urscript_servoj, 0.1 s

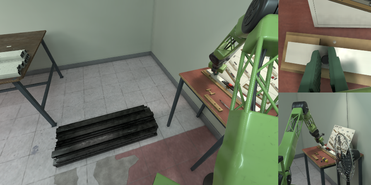R joints -6 47 92 -51 21 -103, 1044 43 891, 47 -22 -85, -43 -90 0, 14. Torso joints 595. Camera 13 231 1519, 63 31 -71, 44 -90 0
servoj([-0.1108, 0.8207, 1.6012, -0.8870, 0.3633, -1.8007])
rq_move(219)
set_torso([0.595])

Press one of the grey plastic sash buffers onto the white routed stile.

rq_move(255)
